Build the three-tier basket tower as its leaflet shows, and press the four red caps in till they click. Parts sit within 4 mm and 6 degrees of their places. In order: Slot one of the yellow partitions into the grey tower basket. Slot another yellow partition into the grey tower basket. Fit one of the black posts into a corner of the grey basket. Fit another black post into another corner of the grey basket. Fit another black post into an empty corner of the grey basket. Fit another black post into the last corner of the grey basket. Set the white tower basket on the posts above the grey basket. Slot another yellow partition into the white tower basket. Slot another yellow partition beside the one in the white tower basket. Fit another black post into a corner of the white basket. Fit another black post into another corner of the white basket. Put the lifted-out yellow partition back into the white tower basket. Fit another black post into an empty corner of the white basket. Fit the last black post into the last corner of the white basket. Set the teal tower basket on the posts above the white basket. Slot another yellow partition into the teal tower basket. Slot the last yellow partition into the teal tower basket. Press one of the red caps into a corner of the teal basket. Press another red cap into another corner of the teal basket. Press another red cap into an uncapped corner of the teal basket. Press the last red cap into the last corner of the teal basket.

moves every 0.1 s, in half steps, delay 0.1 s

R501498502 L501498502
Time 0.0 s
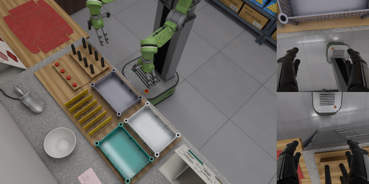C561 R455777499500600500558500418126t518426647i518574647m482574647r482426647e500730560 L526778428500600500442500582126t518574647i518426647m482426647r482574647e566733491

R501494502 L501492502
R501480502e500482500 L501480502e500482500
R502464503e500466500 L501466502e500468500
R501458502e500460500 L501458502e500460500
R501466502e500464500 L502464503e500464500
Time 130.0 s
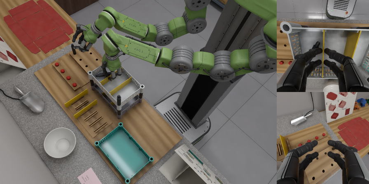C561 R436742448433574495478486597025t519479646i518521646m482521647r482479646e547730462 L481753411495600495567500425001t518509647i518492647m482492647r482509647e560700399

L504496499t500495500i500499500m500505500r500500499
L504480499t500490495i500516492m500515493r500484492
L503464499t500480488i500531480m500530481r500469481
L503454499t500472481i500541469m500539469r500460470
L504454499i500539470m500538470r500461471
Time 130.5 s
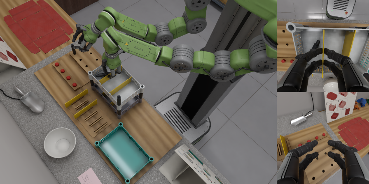C561 R436742448433574495478486597025t519479646i518521646m482521647r482479646e547730462 L481747411495600496567500425000t518507646i518494646m482494646r482507646e559697399

L504456499t500474482
L504462499m500537471r500462472
L504476499
hold
hold
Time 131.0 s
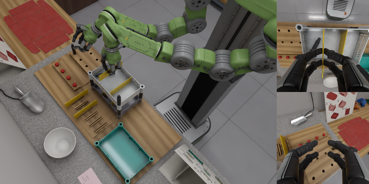C561 R436742448433574495478486597025t519479646i518521646m482521647r482479646e547730462 L481739411495600495567500425000t518506645i518494646m482494646r482506645e559692399

hold
hold
hold
L506498500
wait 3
L513478494e503504497
Re496504499 L528460486e513500494
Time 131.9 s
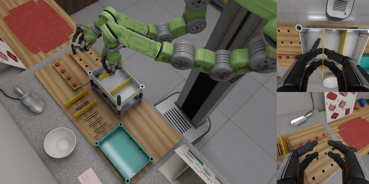C561 R436742448433574495478486597025t519479646i518521646m482521647r482479646e547730462 L481739411495600495567500425000t518506645i518494646m482494646r482506645e559693399

L554472469
R507494498 L578492454
R521484488499500502500 L589506445
R536474474499498504500 L589508440
R557484453499498504500 L586510435
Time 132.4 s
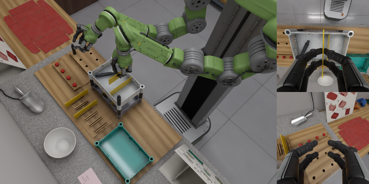C561 R438740447432573494478487597025t519479646i518521646m482521647r482479646e549730462 L498735400494600496567501425000t518506645i518494646m482494646r482506645e576700392

R574494440498500506500 L581510432
R582498434498500506500e536512499 L577512426e571500468
R583500432499498504500e524512497 L569512424e560510469
R584502430498498506500 L561512417
R585508433498498506500 L554512410
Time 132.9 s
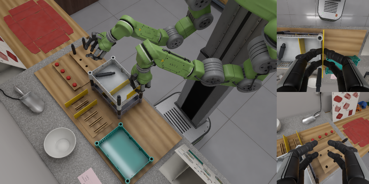C561 R458738430429570493477487596025t519479646i518521646m482521647r482479646e564736462 L518738381494600496567501425000t518506645i518494646m482494646r482506645e595705384

R579518437498498506500e559488525 L547514406e530524472
R568534446497498503500e551488529 L542522409
R545540466497498503500 L537536419
R519540485 L529552436
R506524496 L516550463
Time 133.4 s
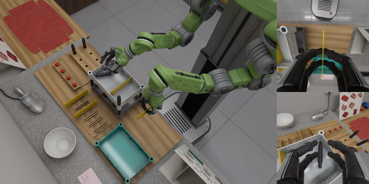C561 R475745416426567491477487596025t519479646i518521646m482521647r482479646e575736468 L529745358495600496567501425000t518506645i518494646m482494646r482506645e601714377

L507542485
L503522497
R503500503499500502500
hold
hold
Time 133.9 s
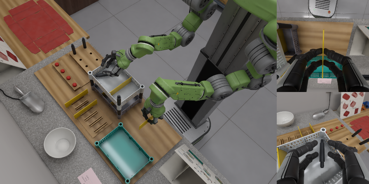C561 R475748416426566490477488596025t519479646i518521646m482521647r482479646e576736468 L530753354495600496567500425000t518506645i518494646m482494646r482506645e602719377

hold
hold
R500500500 L499500502
R500500500
hold
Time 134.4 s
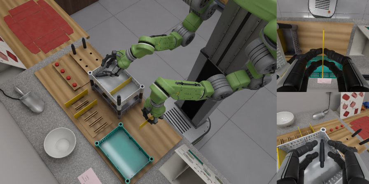C561 R475748416426566490477488596025t519479646i518521646m482521647r482479646e576736468 L530753354495600495567500425000t518506645i518494646m482494646r482506645e602719377

L502498501
hold
R502498501
R502504501
R502516501
R501526503
R501526503 Lt500475484i500539470m500538470r500462473
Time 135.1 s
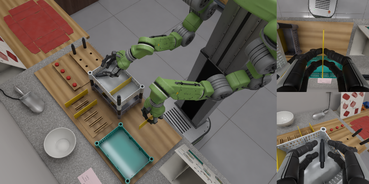C561 R475750416426566490477488596025t519479646i518521646m482521647r482479646e577737469 L530753354495600495567500425000t518506645i518494646m482494646r482506645e602719377

R502524501
R502524501
R504518501
hold
hold
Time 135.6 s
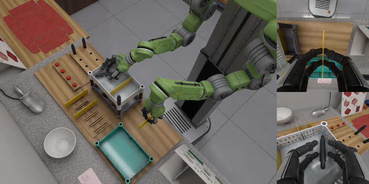C561 R475756416425566490477488596025t519479646i518521646m482521647r482480646e578738470 L530753354495600495567500425000t518506645i518494646m482494646r482507645e602719377

Rr500499501
hold
R502502501501500498500t500504500i500495500m500495500r500503501
Rr500504500
Rt500504500m500495500r500504500
Rt500504500i500496500m500495500r500505500
Rt500502499i500496498m500495498r500505498
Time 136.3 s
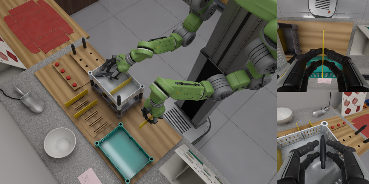C561 R475756416426566490477488596016t519484646i518516646m482517647r482483646e577738469 L530753354495600495567500425000t518506645i518494646m482494646r482507645e602719377

Rt500510496i500483493m500482492r500517493
Rt500518491i500473486m500471484r500528485
Rt500518491i500474485m500468482r500531483
Rt500510495i500485492m500473486r500527487
Rt500503498i500495498m500482492r500518493
Rt500496501i500505502m500492497r500508497
Rt500492503i500511504m500497500r500503500
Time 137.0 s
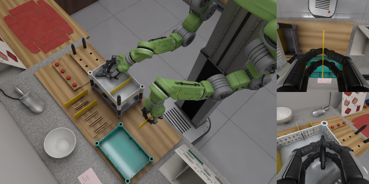C561 R475756416426567490477488596000t519491643i518504642m482514646r482485645e578738469 L530753354495600495567500425000t518506645i518494646m482494646r482507645e602719377

Rt500493502m500497499
Rt500503498i500496498m500485494r500513495
Rt500515492i500479489m500473486r500526487
Rt500524487i500468479m500462476r500537477
Rt500518490i500476484m500462476r500537477
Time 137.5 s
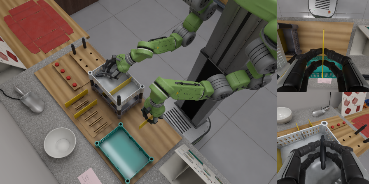C561 R475756416426567490477488596000t519492642i518503641m482514646r482486645e577738469 L530753354495600495567500425000t518506645i518494646m482494646r482507645e602719377

Rt500511495i500485491m500469483r500530484
Rt500504498i500493497m500477490r500521491
Rt500497501i500503501m500487495r500512496
Rt500490503i500512505m500497499r500502500
hold
Rt500499501i500503501m500490497r500508497
Rt500514494i500482491m500474488r500523489
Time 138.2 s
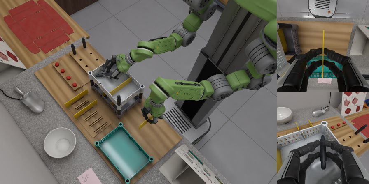C561 R475756416426567490477488596013t519483645i518513645m482516646r482485646e578738469 L530753354495600495567500425000t518506645i518494646m482494646r482507645e602719377

Rt500525487i500467479m500461477r500537478
Rt500522488i500470480m500460474r500539475
Rt500515492i500480487m500464478r500535479
Rt499508495i500489493m500472485r500527486 Lr500463474
Rt499501499i500497499m500480491r500518492
Rt500494501i500507503m500490496r500508497
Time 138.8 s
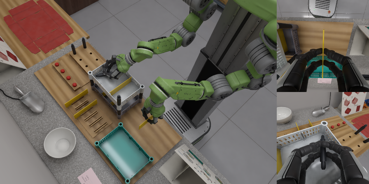C561 R475756416426567490477488596000t518491642i518503641m482515646r482486645e577738469 L530753354495600495567500425000t518506645i518494646m482494646r482507645e602719377

Rt500490503i500513505m500497499r500502499
hold
Rt500506498i500493496m500481492r500517493
Rt500521490i500473484m500466481r500532483
Rt500526486i500466477m500459473r500539475
